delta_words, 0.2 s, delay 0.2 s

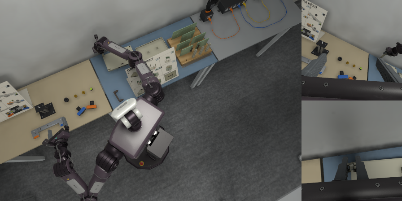R -398 1471 866, -19 87 46, 92 0 39, 15. L -534 1161 174, -43 42 80, 75 -33 58, 110. Base. Camera 2406, 2 96 27, 100 -2 0

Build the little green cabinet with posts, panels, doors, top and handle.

R right 1 down 11 close 15 L right 0 B500500500
